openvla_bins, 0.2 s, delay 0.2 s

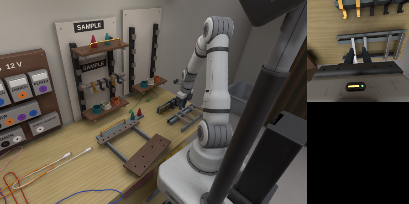R 182 32 1212, -10 81 57, 69 -36 63, 26. Base. Camera 793, 8 -83 -55

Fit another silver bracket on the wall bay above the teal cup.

131 142 128 128 128 128 59 128 128 128
